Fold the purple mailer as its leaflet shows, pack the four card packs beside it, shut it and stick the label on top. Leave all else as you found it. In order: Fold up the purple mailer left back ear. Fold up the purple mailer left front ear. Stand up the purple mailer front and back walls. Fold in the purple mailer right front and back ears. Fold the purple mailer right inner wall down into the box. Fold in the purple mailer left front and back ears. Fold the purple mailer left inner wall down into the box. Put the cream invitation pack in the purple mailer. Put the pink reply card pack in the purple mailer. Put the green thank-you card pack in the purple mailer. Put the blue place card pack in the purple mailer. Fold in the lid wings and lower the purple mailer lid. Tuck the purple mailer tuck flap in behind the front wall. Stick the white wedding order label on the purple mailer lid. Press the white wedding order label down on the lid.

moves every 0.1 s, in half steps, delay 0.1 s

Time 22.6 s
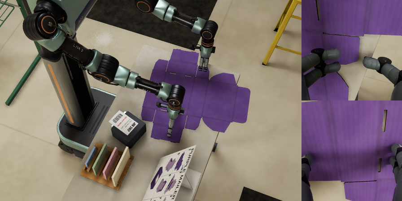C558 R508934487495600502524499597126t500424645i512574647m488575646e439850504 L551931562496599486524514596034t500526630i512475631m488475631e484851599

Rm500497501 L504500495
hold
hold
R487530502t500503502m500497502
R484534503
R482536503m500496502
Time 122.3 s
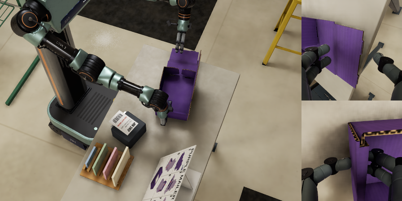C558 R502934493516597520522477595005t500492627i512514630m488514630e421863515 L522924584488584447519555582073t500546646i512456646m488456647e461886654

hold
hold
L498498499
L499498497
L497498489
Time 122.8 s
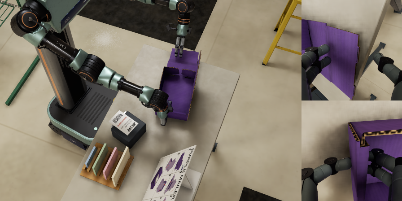C558 R502934493516597520522477595005t500492627i512514630m488514630e421863515 L522928583488584447519555582073t500546646i512456646m488456647e460886653

L496498482
L493498477
L494498475502500501500
L494498475
L493498477
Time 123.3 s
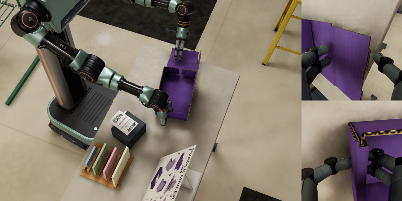C558 R502934493516597520522477595005t500492627i512514630m488514630e421863515 L521928578488584447519554582073t500546646i512456646m488456647e459887649

L496498486
hold
hold
hold
R495504503493500502500 L506482481511500497500t500494493i500509489m500508489
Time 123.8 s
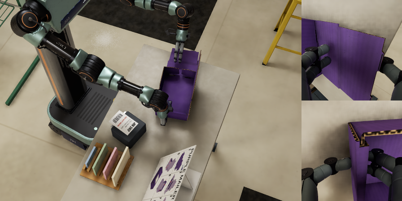C558 R502934493516597520522477595005t500492627i512514630m488514630e421863515 L520928575488584447519554582073t500546646i512456646m488456647e459888646

R494504504485500506500 L513464460521502494500t500489488i500513484m500512484
R494504506483500507500 L505446453519502494500t500489486i500511486m500511486
R494504506484500505500 L492436453514500496500t500496498i500503497m500503497
R494504506489500503500t500515487i500490497m500490497 L485438451511500497500t500499505i500498505m500498505
L483444444509500499500t500491505i500504505m500504505
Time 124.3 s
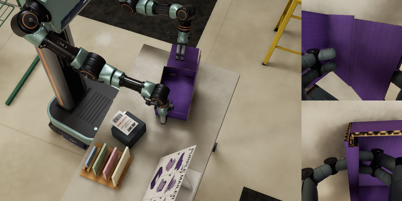C558 R502934493512599507523490597004t500492627i512513629m488513629e421865520 L521916565491591460521541589050t500535635i512468633m488468633e462886626

L484452435t500480498i500512500m500512500
L483460431503500499500t500478495i500514497m500514497
L480472428503500499500t500485493i500516489m500515489
L479480423t500511497i500496496m500496496
L480492426t500514492
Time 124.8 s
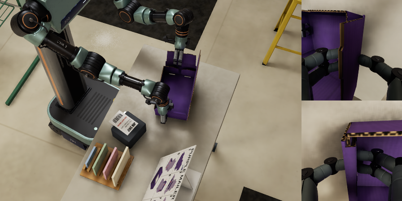C558 R501934494512599507523491597004t500492627i512513630m488513629e421865520 L517906547491593463521538590016t500516634i512484630m488484630e459880607

L483498437497500497500t500514493
L490486492495500496500t500506493
L497470552493500496500
L507470587492500497500t500499499
L513482595t500498501
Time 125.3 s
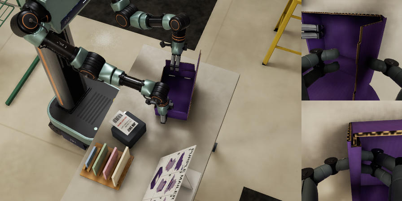C558 R501934494512599507523490597004t500492627i512514630m488514630e421866521 L515902543494592461522539589043t500533626i512474631m488474631e457881605

L519494595497500501500t500496502
L520502591497500501500t500496503
L520506591497500501500t500496503
L517506588497502501500
L509502554497500501500
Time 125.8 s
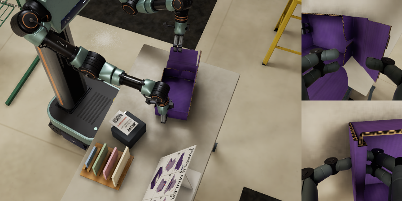C558 R502934494512599506523491597004t500492626i512514630m488514630e421866521 L520901571494590458522543588038t500529629i512474631m488473631e466885637

hold
L499498497
Ri500489495m500488495
hold
hold
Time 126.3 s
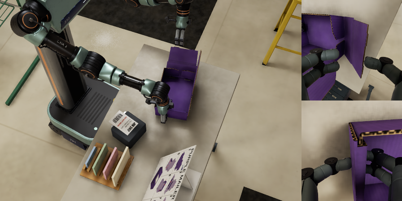C558 R502934494512599506523491597004t500492626i512514630m488514630e421866521 L521901575493590457522544587037t500528629i512474631m488473631e466884640

L506522538501500503500
L514548572504500508500
L514566577503500509500
L509570556504500508500
L498558506
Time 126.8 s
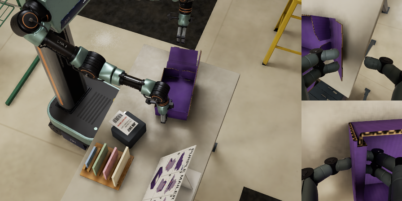C558 R502934494512599506523491597004t500492626i512514630m488514630e421866521 L524910587489590458520543588037t500528629i512473631m488473631e467883652

L486534455
L479498423500500500500
L475478410
L476486408497500501500
L477496412495500503500i500496502
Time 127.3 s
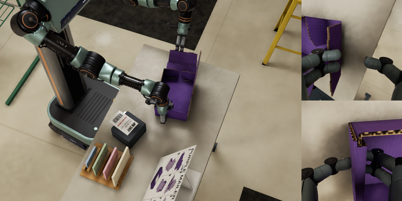C558 R501934493512599506523492597004t500492627i512514630m488514630e421865520 L521916576487590459519543588036t500528629i512476629m488474630e464886640

L480498422492500506500i500497502m500499500
L482498429487500508500
L484506440485498508500
L486516453485498506500i500501500
L487518462i500501499
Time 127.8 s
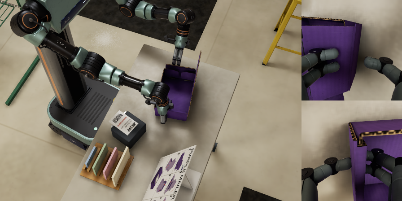C558 R501934493512599506523491597004t500492627i512514630m488514630e421866520 L516917554482584449516554583038t500528630i512472631m488473631e460886624

L491520465501500498500
L492524468514500496500
L494526475525502494500
L495530484527502494500m500498503
L496530492523502495500m500498503
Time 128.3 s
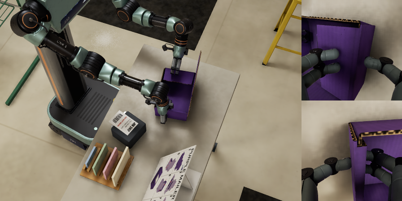C558 R501934493512599506523491597004t500492627i512514630m488514630e421865520 L514922546483588455517548586037t500528630i512473630m488475629e458885615

L498530499523502495500
L499526502523502495500
L500524500525502494500
L498524499529502495500
L499522497530502498500m500502500
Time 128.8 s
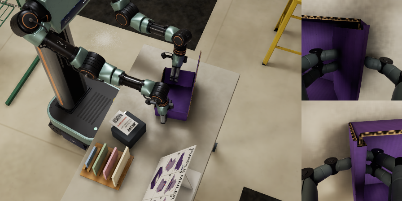C558 R501934493512599506523491597004t500492627i512514630m488514630e421866521 L514930545487596476521527594038t500528630i512473630m488472631e457881606

L498520499528502499500
L499512502515500499500
Lm500503499
hold
L499498502500500500500
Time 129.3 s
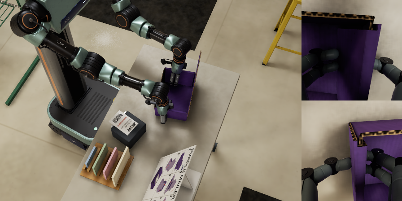C558 R501934493512599506523491597004t500492627i512514630m488514630e421866521 L514935545488599494522509597038t500528630i512473630m488472631e458877599

Lt500496500i500504500m500502499
L502498507t500495500i500505500m500501499
L503498511t500501500i500502500
L503498511t500496497i500505497m500506498
L501500509t500489494i500510495m500511496
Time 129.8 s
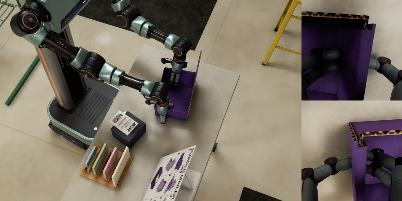C558 R501934494512599506523491597004t500492626i512514630m488514630e421866521 L514935547488599494522509597035t500525629i512475631m488473630e458877600

L499500508495500503500t500484492i500514493m500515494
L499498508489500503500t500488495i500511496
L500498506491500501500t500489496i500512496m500512496
Lm500513495
Lt500489495i500514494m500514494
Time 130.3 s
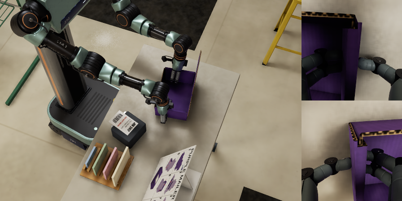C558 R501934494512599506523491597004t500492626i512514630m488514630e421866521 L514935548487598489522514597019t500517626i512481629m488480629e458879603

Lt500488495i500513495m500513495
R497498501 L498498499t500488494i500512495m500512495
Lt500487494i500511496
Lt500487494i500510497m500509497
Lt500488494i500509497m500508498
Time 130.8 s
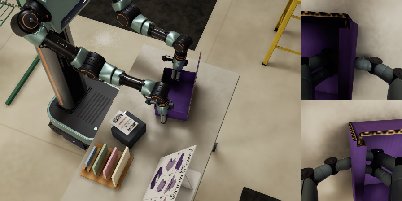C558 R501934493511599506523491597004t500492627i512514630m488514630e421866521 L515935549487599489522514597006t500512626i512489628m488489628e458879603

Lt500487494i500511496m500510497
Lt500486492m500511495
L495498496493500502500i500512494
R498498506 L495496496484500503500t500485491
L495496496480500504500
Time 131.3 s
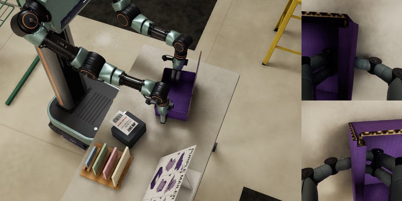C558 R501934493511599506523491597004t500492627i512514630m488514630e421866521 L515934549486598485522518596005t500511627i512489630m488489630e458880605

R499500508501498498500 L497496497477500505500
L497494497475500506500
L497494497475500506500
L497494497475500506500i500514491m500512492
L497494497475500506500
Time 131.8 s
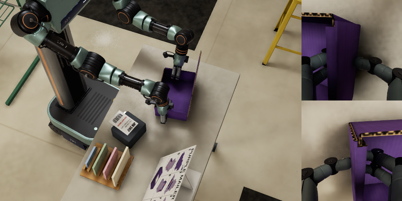C558 R501934493512599506522491597004t500492627i512514630m488514630e421866521 L515934549481592466520538590007t500511627i512488631m488488631e459883613

L497494497477502505500
L497492497480502502500t500486492i500516489m500514491
L496494494487500502500
hold
L496494494496502501500
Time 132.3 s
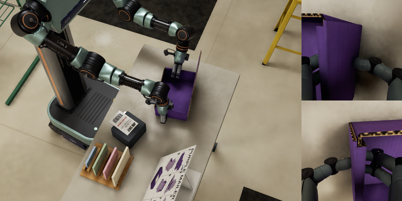C558 R501934494512599506522491597004t500492627i512514630m488514630e421866521 L515934549479587455518549585008t500511626i512487632m488487632e459885618

hold
Lt500487494i500516488
L496496494499502496500t500490497i500514490m500512492
L496496494504500489500t500492498i500512491m500510493
L496496494507500485500t500493499i500511492m500509494
L496496494508500484500t500494499m500508494
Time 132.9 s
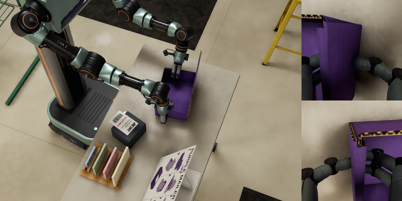C558 R501934494512599506522491597004t500492627i512514630m488514630e421866521 L515934549484589458520545587008t500512627i512487632m488487632e456886616

L496496494508498484500t500495499i500510493m500507494
L496496494508498484500t500495499i500509494m500506495
L496498494506498483500i500508494
L496498494506498483500t500495499i500507495m500505496
L497496495502500488500
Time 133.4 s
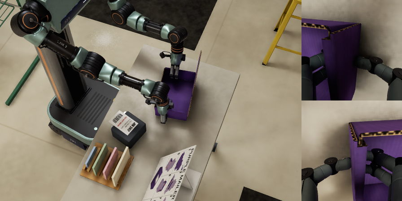C558 R501934494512599506522491597004t500492627i512514630m488514630e421866521 L515934548497594465524535591008t500513628i512488630m488488631e450887613

L497496495500500494500i500506496m500504497
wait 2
Rt500509493i500493498m500493497 Li500505497
Rt500502499i500499500m500498500
Rt500499500i500501500m500501500
Rt500498500i500503500m500503500
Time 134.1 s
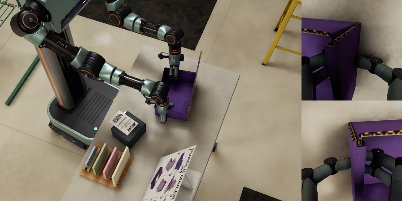C558 R502934494512599506522491597006t500491627i512514631m488514631e421866521 L515934548502594467525532592008t500513629i512489630m488488630e448888612

R497500503t500497500i500504500m500504500
Rt500492501i500506500m500506500
Rt500486503i500507500m500507500
Rt500485503i500505500m500505500
Rt500493501
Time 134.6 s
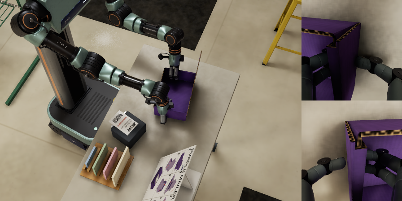C558 R501934494512599507522491597028t500477630i512522631m488522631e421866521 L515934548502594466525532591007t500513629i512489630m488488630e448888612

Rt500499500 Lt500494497m500504498
hold
hold
hold
hold
